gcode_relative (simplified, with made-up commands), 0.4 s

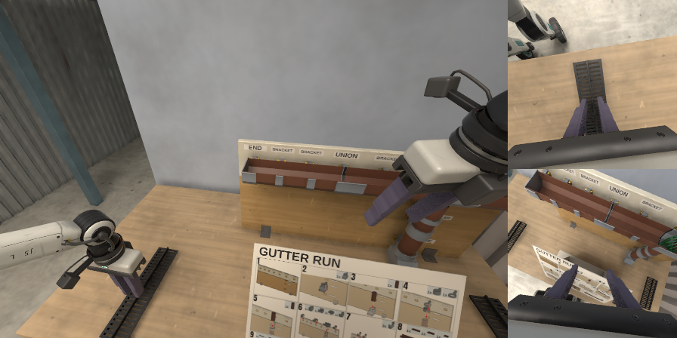R 387 -280 395, 34 0 -94, 0 -100 0, 70. L 494 296 57, 0 0 -100, 29 96 0, 25. Base. Camera 159 -10 658, 83 -9 -54, -11 -99 0

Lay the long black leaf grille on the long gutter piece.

T2 G91 G1 X-2.1 Y0.5 Z-29.9
